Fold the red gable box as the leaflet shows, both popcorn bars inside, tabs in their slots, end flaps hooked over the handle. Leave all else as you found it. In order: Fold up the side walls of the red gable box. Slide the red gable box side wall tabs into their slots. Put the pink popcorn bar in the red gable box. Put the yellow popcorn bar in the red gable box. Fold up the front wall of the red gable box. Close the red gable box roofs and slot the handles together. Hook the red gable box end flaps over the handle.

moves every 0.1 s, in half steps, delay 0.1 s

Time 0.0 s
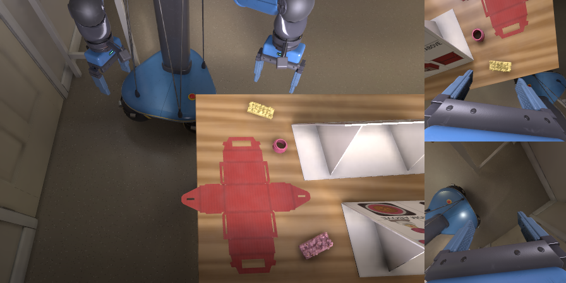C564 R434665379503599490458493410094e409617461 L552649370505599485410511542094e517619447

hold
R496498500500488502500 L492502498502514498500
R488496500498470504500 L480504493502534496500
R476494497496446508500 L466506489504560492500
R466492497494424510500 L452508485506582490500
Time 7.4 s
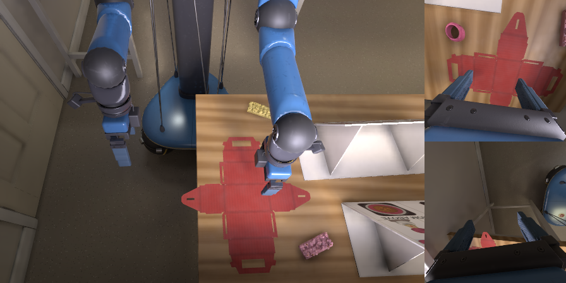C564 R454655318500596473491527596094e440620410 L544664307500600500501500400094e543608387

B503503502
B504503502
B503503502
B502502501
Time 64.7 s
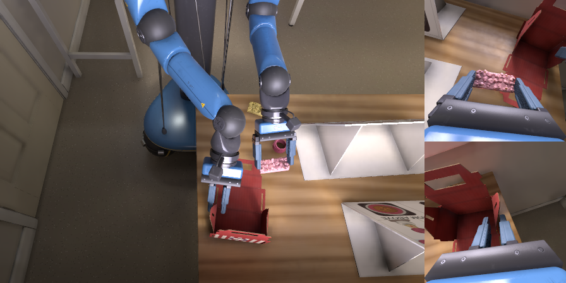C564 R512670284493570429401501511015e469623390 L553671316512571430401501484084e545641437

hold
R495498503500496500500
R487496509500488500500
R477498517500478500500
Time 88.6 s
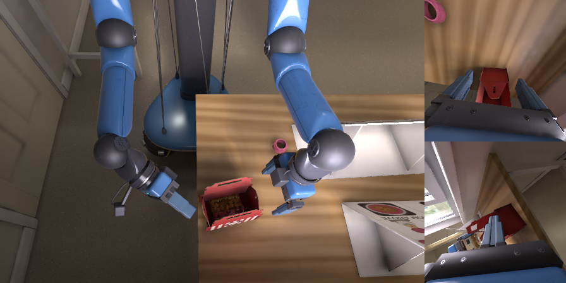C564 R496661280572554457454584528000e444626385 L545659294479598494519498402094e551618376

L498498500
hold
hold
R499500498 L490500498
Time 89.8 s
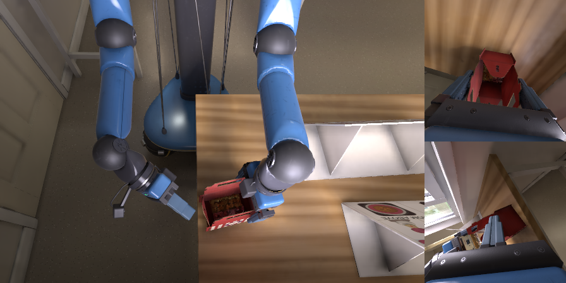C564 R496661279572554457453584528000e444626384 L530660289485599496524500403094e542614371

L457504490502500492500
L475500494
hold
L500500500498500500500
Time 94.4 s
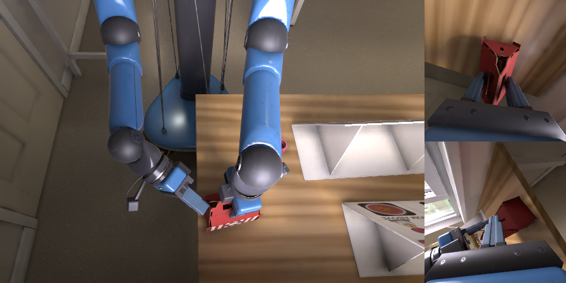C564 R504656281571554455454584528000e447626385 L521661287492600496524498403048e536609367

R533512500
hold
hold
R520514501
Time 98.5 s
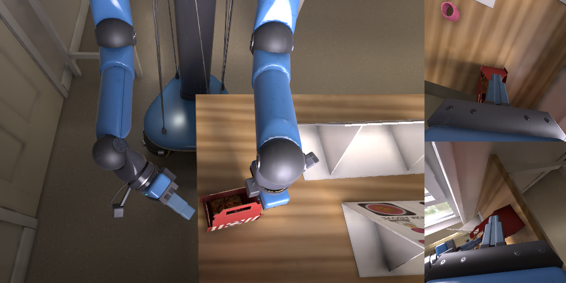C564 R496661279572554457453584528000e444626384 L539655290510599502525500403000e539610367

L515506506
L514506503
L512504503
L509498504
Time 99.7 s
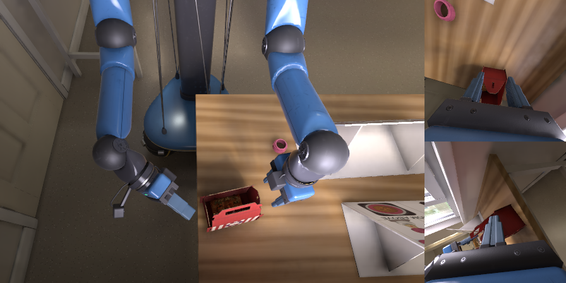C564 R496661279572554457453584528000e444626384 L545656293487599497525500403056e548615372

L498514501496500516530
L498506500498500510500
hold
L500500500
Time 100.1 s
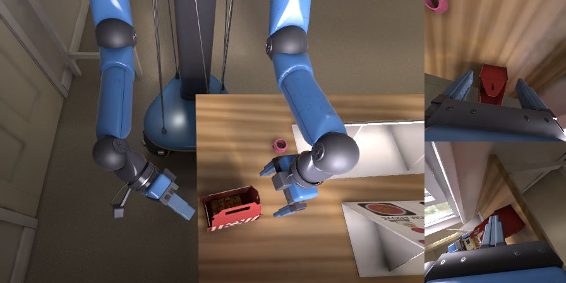C564 R496661279572554457453584528000e444626384 L545659292476597494525500403094e551617374

hold
L500498500500500498460
L498492500502500492460
L494484501504500484460
L488478499506500475500
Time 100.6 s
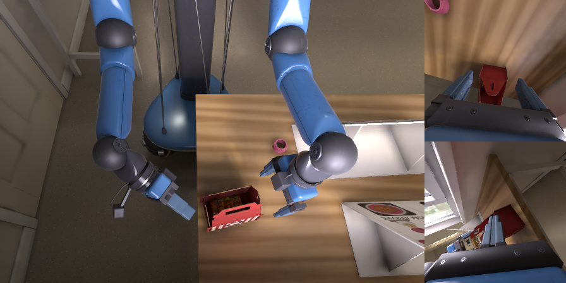C564 R496661279572554457453584528000e444626384 L545658292480598495525500403094e551616374

L484474496508500467460
L475480494511500466460
L467490492510500467460
L470500495506500475460
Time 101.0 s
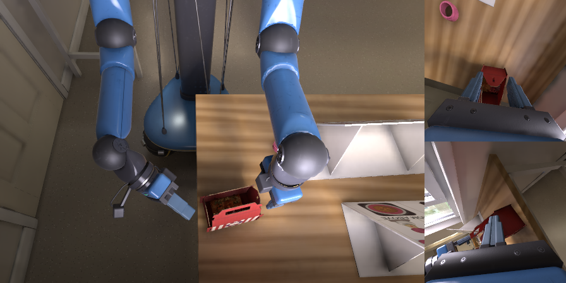C564 R496661279572554457453584528000e444626384 L541654291500600500525500403054e543612369

L483508496502502484460
L492512498502500492472
L498510500
L504510501500500500500
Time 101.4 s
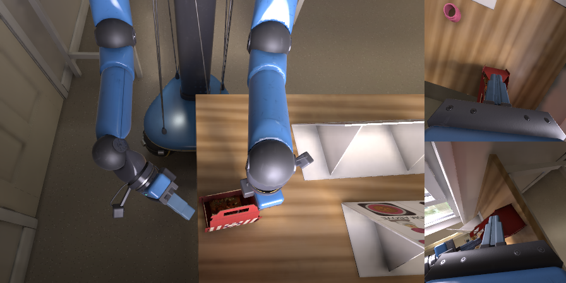C564 R496661279572554457453584528000e444626384 L537655291514599504525500403000e538609367

L508506502
L512504503
L516502504
L517502504
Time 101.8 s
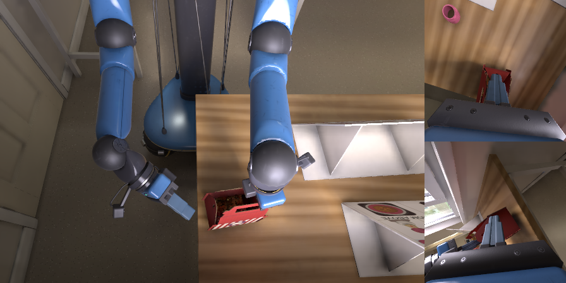C564 R496661279572554457453584528000e444626384 L538656291514599503525500403000e538610367

L516502504
L516504504
L513506505
L509504504
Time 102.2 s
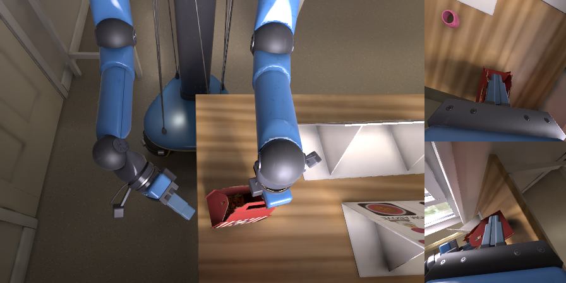C564 R496661279572554457453584528000e444626384 L542656292514599503525500403000e540611368

L507504504
hold
hold
hold
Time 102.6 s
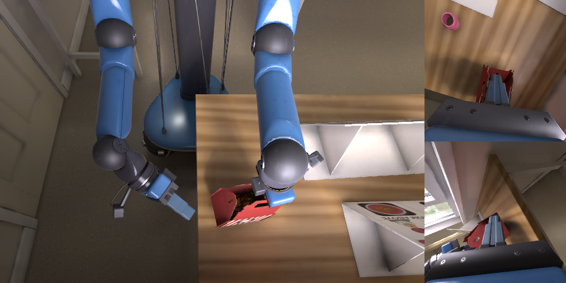C564 R496661279572554457453584528000e444626384 L543657292514599503525500403000e541612369

L493498496
L485498494
L481500493500500502500
L479500493499500504500
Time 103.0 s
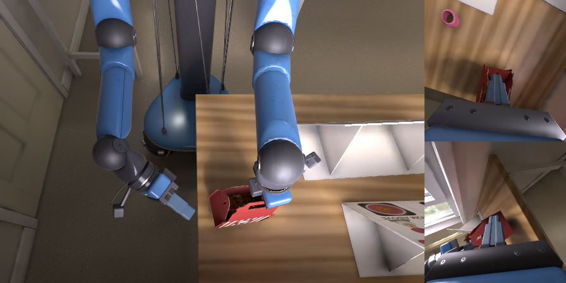C564 R496661279572554457453584528000e444626384 L541657291514599503525500403000e540611368

L480500491499500504500
L479502493499500504500
L479502493499500506500
L481502493499500506500
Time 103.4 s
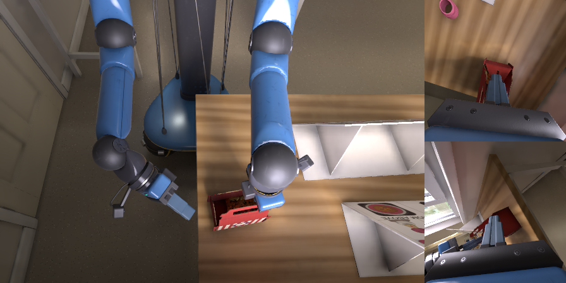C564 R496661279572554457453584528000e444626384 L537657290511599503525500403000e538609367

L485500494499500504500
L489498495499500504500
L496486499
L506474501500502502500
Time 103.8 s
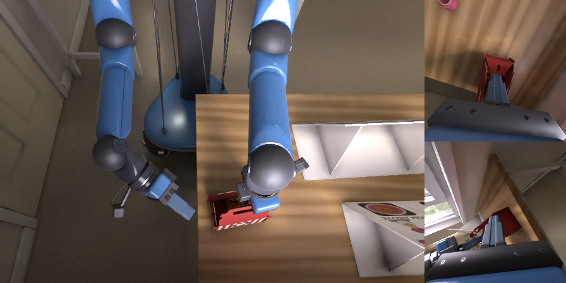C564 R496661279572554457453584528000e444626384 L533657288508600502525500403000e538608366

L512454503500514502500
L514444503500532500510
L510460502502556500500
L506484501503574503516
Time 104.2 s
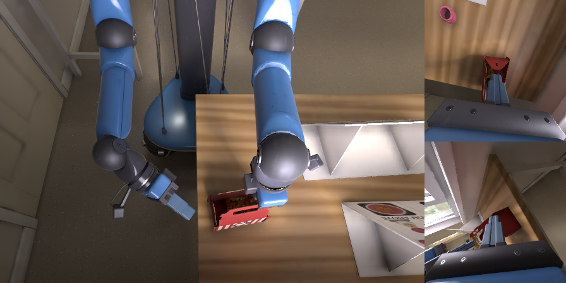C564 R496661279572554457453584528000e444626384 L536647289507600501507500400000e539608366

L502496500503582505500
L502498500503586505520
L502498500503586503500
L501498502501586502508
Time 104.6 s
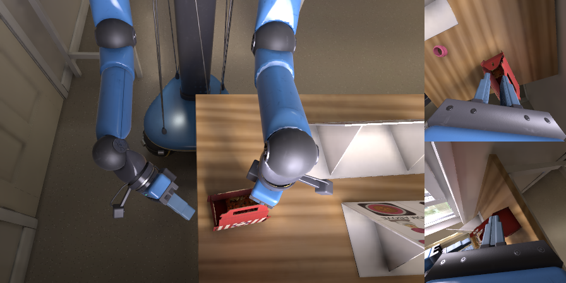C564 R496661279572554457453584528000e444626384 L536646289504600500454502411025e540608366

L501498502501586504500
L501498502503582503503
L502498500503566503500
L500498500501548502500
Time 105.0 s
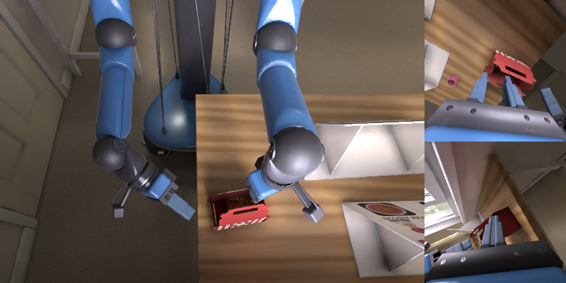C564 R496661279572554457453584528000e444626384 L537646289502600500410501456036e541609366

L500498500500526502500
hold
hold
hold
L512506503500502500496
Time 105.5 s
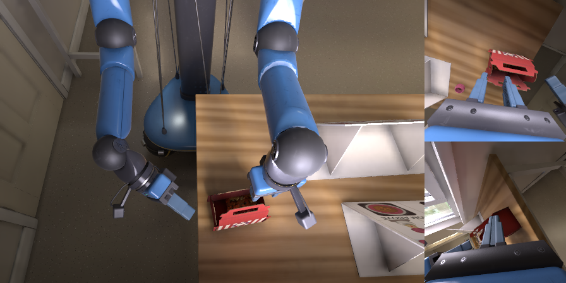C564 R496661279572554457453584528000e444626384 L537646289500600500402500478036e541609366

L522516503500506500500
L520530503500506500500
L512540501500504500500
L506544501
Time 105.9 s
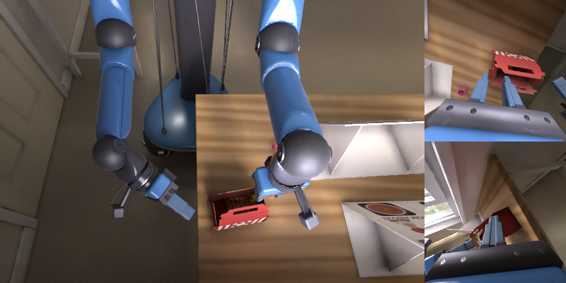C564 R496661279572554457453584528000e444626384 L540649290500600500402500481032e543610367

L504544501
L506540501
L508532502
L505524503
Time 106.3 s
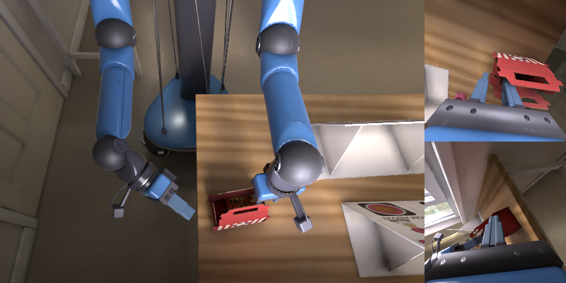C564 R496661279572554457453584528000e444626384 L541659290500600500402500482032e543612369

L504518501
L504508501
hold
hold
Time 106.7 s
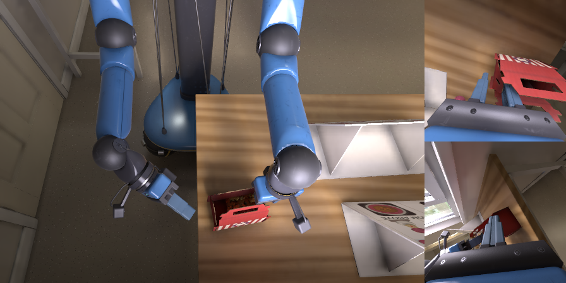C564 R496661279572554457453584528000e444626384 L542663290500600500402500482032e544612370

L500500500500500500468
hold
hold
hold
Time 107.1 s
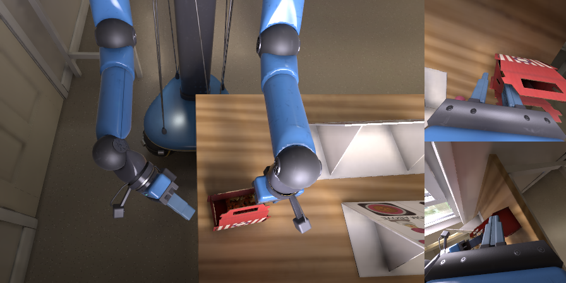C564 R496661279572554457453584528000e444626384 L542663290500600500402500482032e544612370

hold
hold
hold
L500498502498500508500
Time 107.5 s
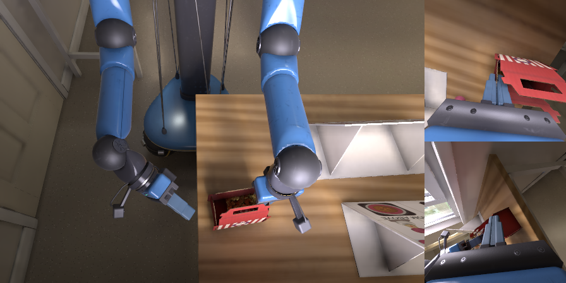C564 R496661279572554457453584528000e444626384 L542663290500600500402500482005e544612370

L501498502497500520500
L501500502495498528500
L499502504494498532500
L497502503492496533500
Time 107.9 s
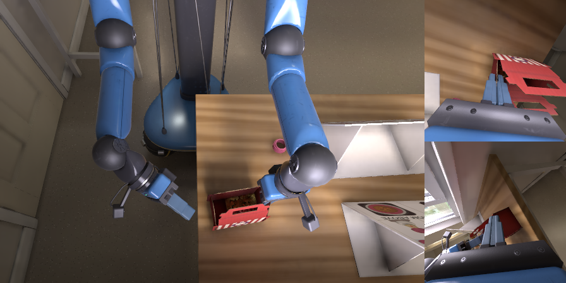C564 R496661279572554457453584528000e444626384 L542663290485599497403484481005e547614371

L493502504494496533500
L489502503494496532500
L489502503493494529500
L491502504494496523500
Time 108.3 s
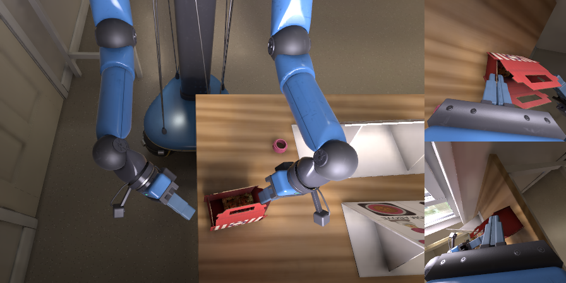C564 R496661279572554457453584528000e444626384 L541663291462592491410461480005e553617374

L493502502496496517500
L496502501498498510500
hold
hold
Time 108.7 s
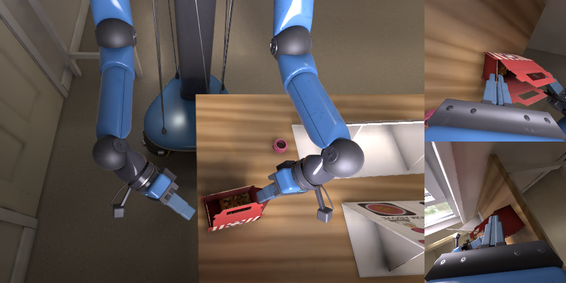C564 R496661279572554457453584528000e444626384 L540664291452587488416450479005e555619377

L498502500500500500527
hold
L500500500
hold
hold
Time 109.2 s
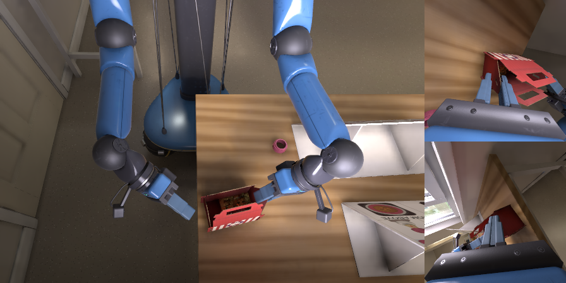C564 R496661279572554457453584528000e444626384 L539664291452587488416450479028e555619377

hold
L501496502
L509482504
L517466504502498500500
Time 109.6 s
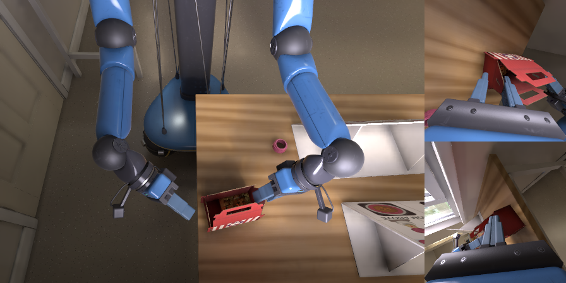C564 R496661279572554457453584528000e444626384 L540663291452587488416450479032e555619377

L525452506504490499500
L529450507511476498500
L525466508519458498500
L519482505525442498503
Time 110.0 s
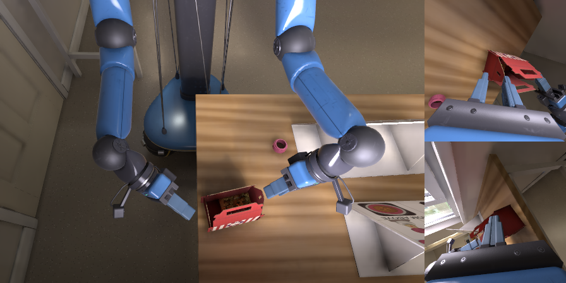C564 R496661279572554457453584528000e444626384 L546653293454588486419453465032e557619377

L514496503528436496500
L510504502528436496507
L505510503528436496500
L503512503528436496531
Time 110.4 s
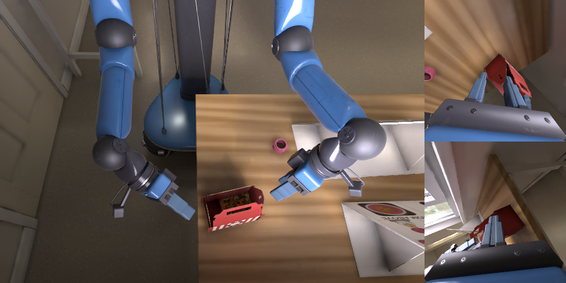C564 R496661279572554457453584528000e444626384 L548653293462591485441464427039e556619378

L500514500528434496500
L498516500528434496540
L492518498525436498527
L488516497525438498500
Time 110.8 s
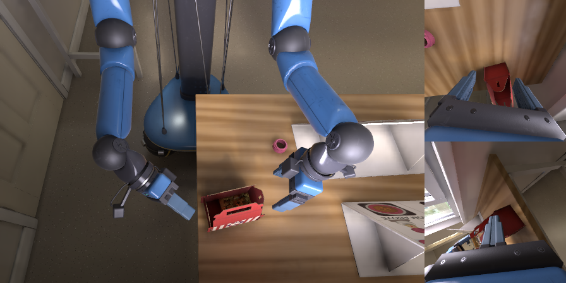C564 R496661279572554457453584528000e444626384 L548657293472595489490486401089e554619377

L486512497521448497500
L486508497515464498500
L492504498508482500500
L500500500502494500500
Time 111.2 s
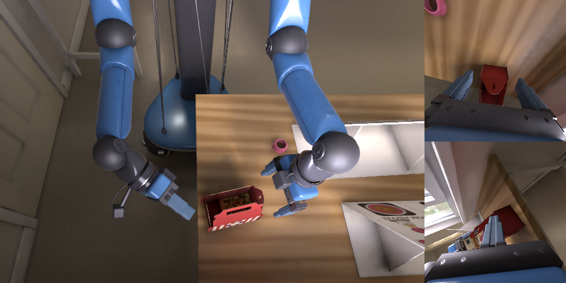C564 R496661279572554457453584528000e444626384 L545659293477597494524500403094e551617375

hold
hold
R506498499 L488500497
R511498498500498500500 L477502494500502498500
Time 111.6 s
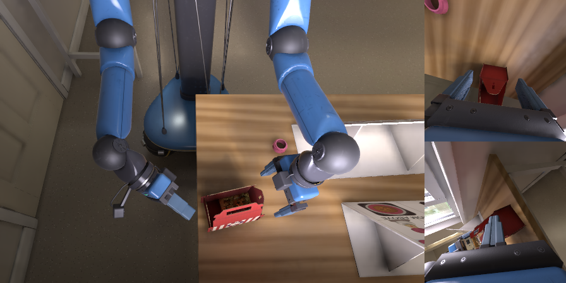C564 R496661279572554457453584528000e444626384 L545659293477597494525500403094e551617374

R508498500 L465502491501502494500
L457502490502502492500
L451500488502500492500
L451502488502500492500
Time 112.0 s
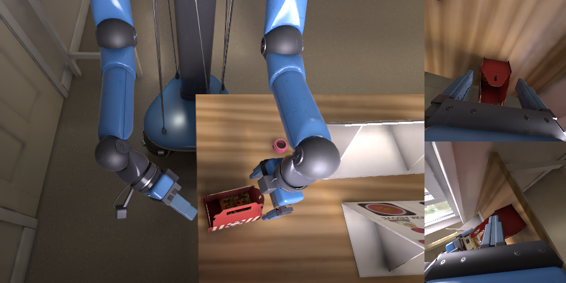C564 R498661279572554457453584528000e444625383 L537660290481598495524500403094e548615373

L448502487502500490500
R500500500 L448502487502500490500
L453504489502500492500
L462502489499500494500
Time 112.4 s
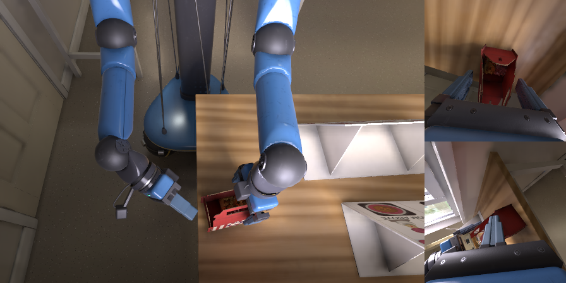C564 R498661279572554457453584528000e444625383 L526661288488599497524500403094e541612369

L479500495499500496500
L492498500500500498500
hold
L502500500500500500478
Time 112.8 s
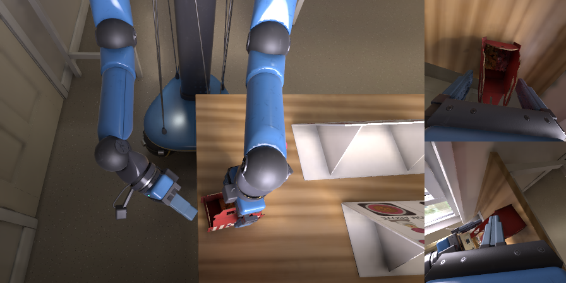C564 R498661279572554457453584528000e444625383 L522661287490600497524500403094e537609367

hold
hold
hold
hold
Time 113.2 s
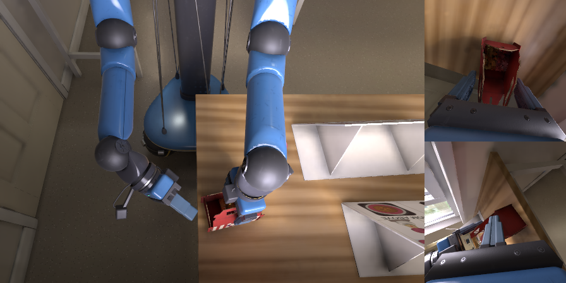C564 R498661279572554457453584528000e444625383 L522661287490600497524500403074e537609367

hold
L500498500500500500480
hold
hold
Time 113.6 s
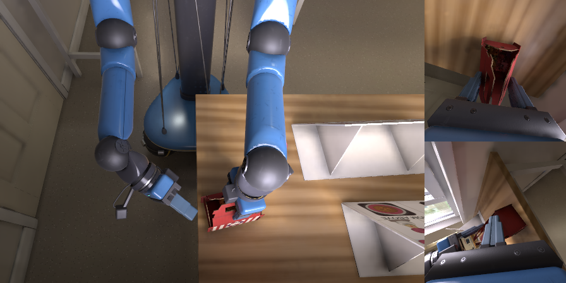C564 R498661279572554457453584528000e444625383 L522661287490600497524500403053e537609367

hold
L500500500500500500490
L500500500500500500490
L500500502500500500490
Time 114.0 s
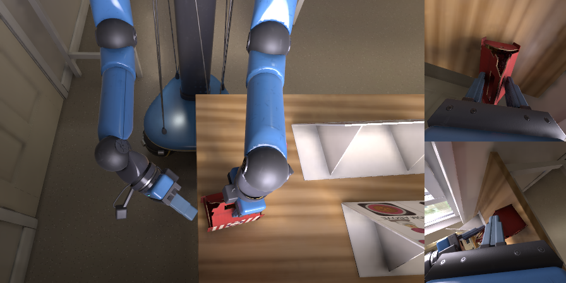C564 R498661279572554457453584528000e444625383 L522661286490600498524500403045e537609367

hold
L500502502500500500490
L500504500500500500490
L500506502500500500494
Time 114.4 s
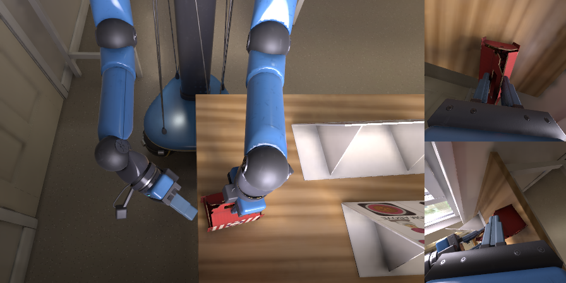C564 R498661279572554457453584528000e444625383 L522660286491600497524499403027e537609367

L500508502
L500508500
L500512500
R502498500 L500516500
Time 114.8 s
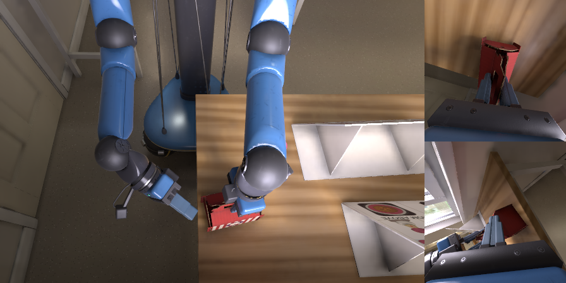C564 R498661279572554457453584528000e444625383 L522661287491600497524499403022e537609367

R510496500 L500520502502500500503
R518492502 L501524502
R514492501 L501524502
L500524502
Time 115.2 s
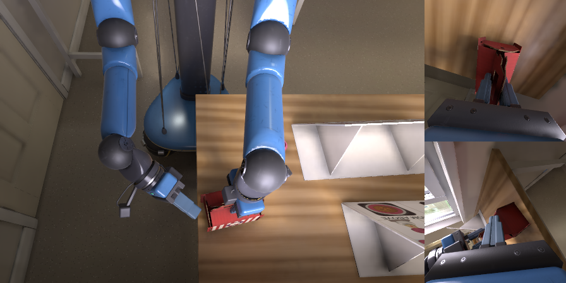C564 R500659280572554457453584528000e445625383 L522664286491600497524500403023e537609367

L500518500
L500516500
hold
L500510498
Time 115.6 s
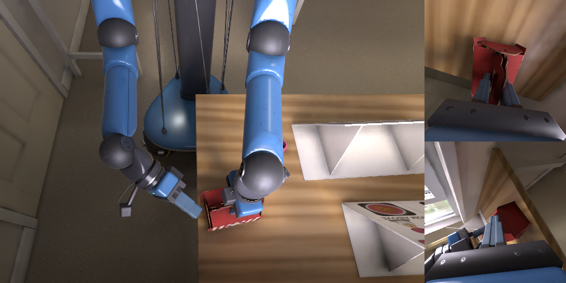C564 R500659280572554457453584528000e445625384 L522666287491600498524500403025e537609367

L500508498500500502475
hold
hold
hold
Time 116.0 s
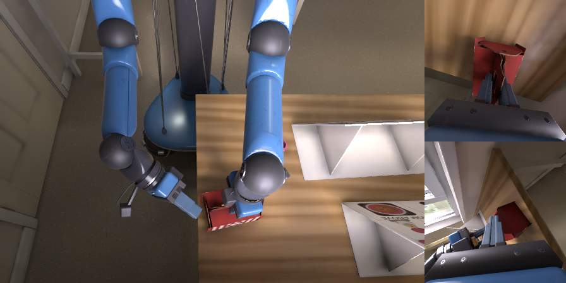C564 R500659280572554457453584528000e445625384 L522667286490599497524500403012e537609367

hold
hold
hold
R508498502 L500502502
